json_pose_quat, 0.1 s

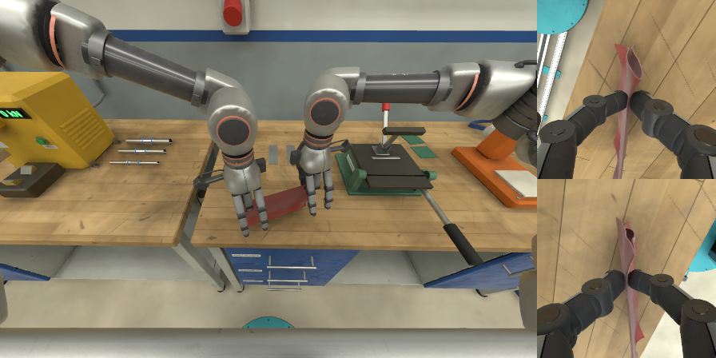R 452 -105 138, 1 0 -100, -94 -34 -1, 0, tips 0 -9 145, 23 78 145, 0 8 147, -23 84 143. L 393 57 138, 0 0 -100, 94 34 0, 0, tips 0 11 146, 23 -77 145, 0 -6 147, -23 -78 145. Base. Head 0 48. Camera 128 -1 521, 67 0 -74, 0 -100 0
{"right": {"position": [0.452, -0.105, 0.138], "rotation": [0.005, -0.818, 0.575, -0.004], "gripper": 0.000, "thumb": [0.000, -0.009, 0.145], "index": [0.023, 0.078, 0.145], "middle": [0.000, 0.008, 0.147], "ring": [-0.023, 0.084, 0.143]}, "left": {"position": [0.393, 0.057, 0.138], "rotation": [0.002, 0.574, 0.819, -0.001], "gripper": 0.000, "thumb": [0.000, 0.011, 0.146], "index": [0.023, -0.077, 0.145], "middle": [0.000, -0.006, 0.147], "ring": [-0.023, -0.078, 0.145]}, "base": [0.000, 0.000, 0.000], "head": [0.001, 0.839]}

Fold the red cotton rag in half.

{"right": {"position": [0.440, -0.111, 0.138], "rotation": [-0.001, -0.826, 0.564, -0.003], "thumb": [0.000, 0.005, 0.139], "middle": [0.000, -0.012, 0.137], "ring": [-0.023, 0.088, 0.139]}, "left": {"position": [0.377, 0.051, 0.138], "rotation": [-0.001, 0.568, 0.823, -0.002], "gripper": 0.001, "thumb": [0.000, -0.004, 0.139], "middle": [0.000, 0.015, 0.136]}, "head": [-0.001, 0.839]}
